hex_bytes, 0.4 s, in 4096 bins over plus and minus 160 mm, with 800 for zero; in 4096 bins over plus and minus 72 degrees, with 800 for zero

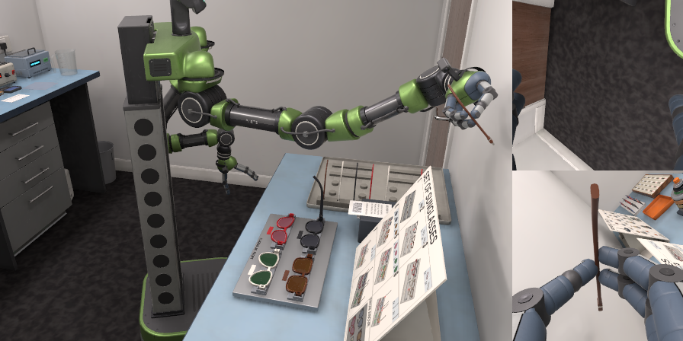R 399 307 843, -29 16 -94, -67 66 32, 0, tips 0 -9 145, 12 8 147, -12 7 147. L -82 982 1848, 53 84 -9, -84 53 8, 126, tips 0 75 145, 12 -74 147, -12 -74 147. Base. Camera 1652, -1 44 90, 100 2 0

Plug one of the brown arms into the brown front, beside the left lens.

923742BEF9897D3821FFF8008008008008008008008008008058007FF800800800000800800800800800800800800800800800800
